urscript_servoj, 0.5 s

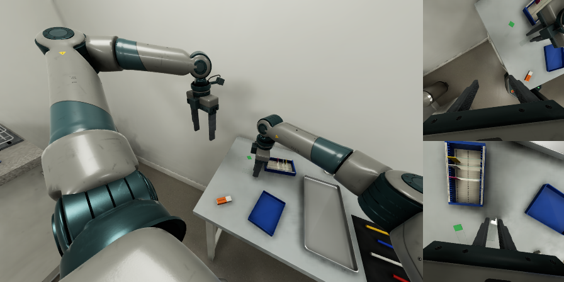R joints 84 -17 -92 63 -95 87 -40, 566 241 21, 0 0 -100, -87 -49 0, 24. L joints -14 112 18 122 111 -80 37, 433 453 206, 0 -3 -100, 1 -100 3, 88. Torso joints 683. Base. Camera 114 66 568, 53 56 -63, 73 -68 0
servoj([1.4675, -0.2880, -1.6126, 1.0967, -1.6558, 1.5114, -0.6980]) # right
rq_move(206) # right
servoj([-0.2399, 1.9557, 0.3159, 2.1249, 1.9441, -1.4033, 0.6382]) # left
rq_move(80) # left
set_torso([0.683])
set_base([0.000, 0.000, 0.0000])

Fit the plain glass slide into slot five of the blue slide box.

servoj([1.5206, -0.2354, -1.5625, 1.2644, -1.6518, 1.4770, -0.8791]) # right
rq_move(212) # right
servoj([-0.2348, 1.7571, 0.3067, 2.0811, 2.0444, -1.3290, 0.5592]) # left
rq_move(222) # left
set_base([0.000, 0.000, 0.0003])
